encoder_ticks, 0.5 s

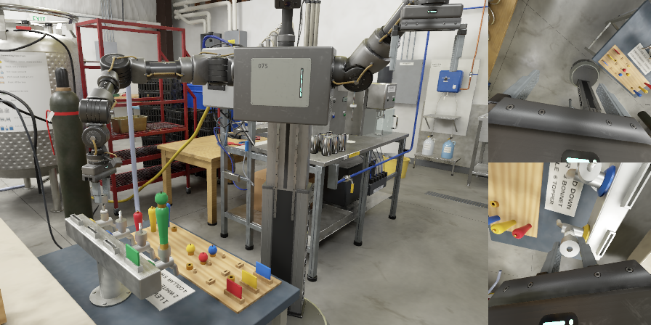R joints 93 57 -125 86 -58 4 -154, 490 -509 241, 0 0 -100, 100 5 0, 33. L joints -29 147 38 90 -84 47 126, 493 397 671, 0 0 -100, 0 -100 0, 110. Torso joints 918. Base. Camera 1350 267 655, -92 -30 -26, -31 95 1
3108,2702,626,3027,1391,2090,297,33,1719,3715,2484,3067,1096,2582,3477,110,918,0,0,2048

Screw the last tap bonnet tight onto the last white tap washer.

3087,2695,627,3015,1410,2085,295,0,1719,3715,2484,3067,1096,2582,3477,110,918,0,0,2048
